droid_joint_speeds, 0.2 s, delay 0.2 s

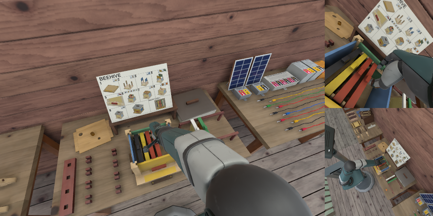R joints -90 32 113 -2 0, 45 560 204, 0 0 -100, 0 100 0, 25, tips 15 19 124, 15 75 125, 6 44 74. Torso joints 689. Base. Head 70 53. Camera -34 243 873, 21 57 -79, 94 -35 0

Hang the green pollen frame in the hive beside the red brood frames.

[0.00, -0.02, -0.03, 0.06, -0.07, 0.74, 0.000, 0.000, 0.000, 0.000, 0.000, 0.000, 0.000, 0.000, 0.000, 0.000, 0.000, 0.000, 0.00, 0.00, 0.00]
